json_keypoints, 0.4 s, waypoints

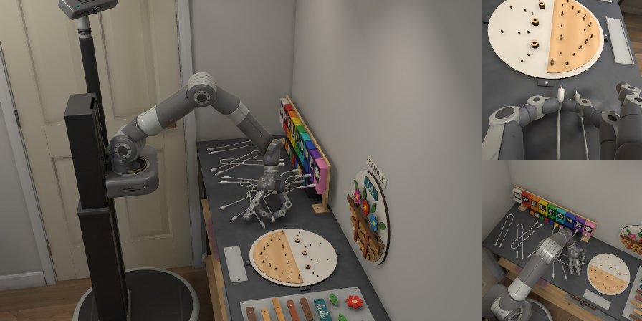R 600 -219 883, -9 -60 -79, -99 0 11, 4, tips 0 -17 159, 30 105 171, 0 10 160, -30 105 172. Base. Camera 215 -1890 2144, 13 85 -50, 99 -16 -1
{"arm": {"points": [610.6, -146.5, 978.5, 612.0, -218.8, 881.9, 588.4, -218.7, 884.4], "thumb": [0.0, -16.6, 158.5], "index": [30.3, 105.2, 171.3], "middle": [0.0, 10.4, 160.4], "ring": [-30.3, 104.8, 172.3]}, "base": [0.0, 0.0, 0.000]}

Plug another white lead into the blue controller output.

{"arm": {"points": [610.6, -146.4, 982.2, 610.2, -218.4, 885.7, 590.3, -218.4, 887.8], "thumb": [0.0, -6.6, 152.5], "index": [30.3, 97.8, 174.9], "middle": [0.0, -4.6, 151.4], "ring": [-30.3, 106.8, 171.1]}}
